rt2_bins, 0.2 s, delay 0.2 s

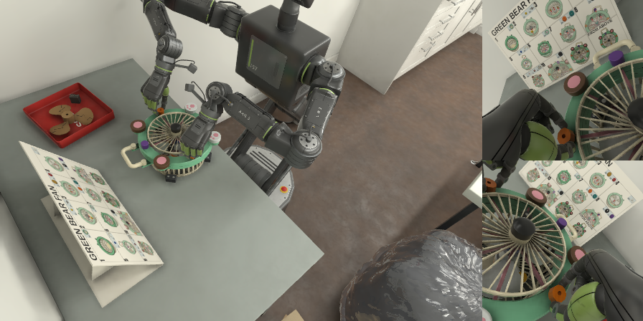R 445 -181 134, -2 -1 -100, 97 25 -2, 9, tips 15 30 124, 15 66 126, 6 43 74, -10 40 66, -21 39 59. L 491 43 137, 0 -1 -100, -99 -12 0, 9, tips 14 -29 125, 15 -64 126, 6 -43 74, -10 -40 66, -21 -39 60. Base. Camera 921 536 962, -50 -35 -79, -68 72 12

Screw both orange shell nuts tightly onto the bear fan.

0 128 129 128 127 126 55 255 128 128 128 128 128 128 128 128 126 128 128 126 128 128 126 128 128 128 128 129 54 255 127 128 128 128 128 128 128 128 126 128 128 126 128 127 127 128 128 128
